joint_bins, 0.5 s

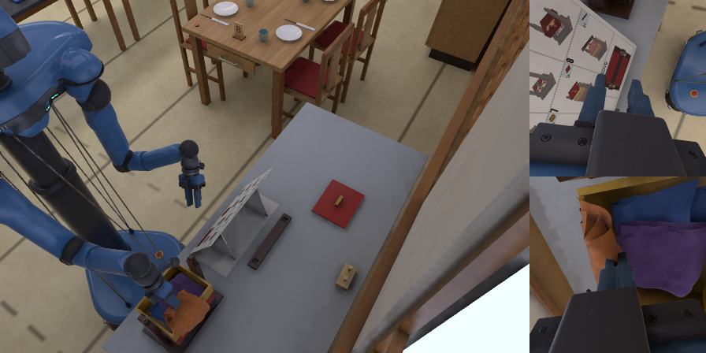R joints -13 23 97 -5 -96 101, 628 -110 251, 41 0 -91, -91 0 -41, 3. L joints 25 -6 126 37 -108 -94, 420 235 226, 34 -47 -81, -94 -18 -29, 30. Torso joints 784. Base. Camera 1096 -264 1531, -32 48 -82, 83 55 0

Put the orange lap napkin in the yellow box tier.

126 117 141 127 126 130 0 128 128 128 128 128 128 82 128 128 128 128
